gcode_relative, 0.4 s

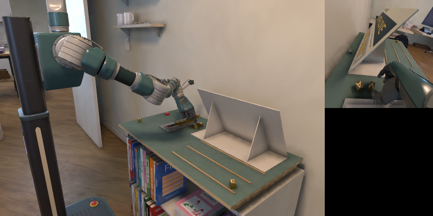R 638 -179 113, 34 -12 -93, -33 -94 0, 24, tips 15 20 124, 15 74 126, 6 44 74, -10 41 66, -21 39 60. Base. Camera -161 -1015 569, 55 77 -32, 81 -58 -1

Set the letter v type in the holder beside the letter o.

G91 G1 X10.1 Y-3.5 Z-27.5 A-0.2 B-0.2 C2.7 S24.0
